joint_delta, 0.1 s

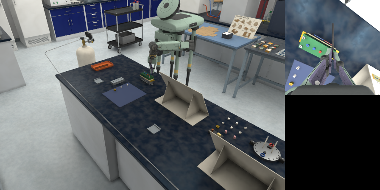R joints -101 110 71 123 63 94 -56, 528 203 124, 0 0 -100, -50 87 0, 4. Torso joints 609. Base. Camera 1719 1460 1027, -54 -63 -56, -76 65 0

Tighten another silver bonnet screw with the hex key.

R503506505498498492201496 T501 B500500500
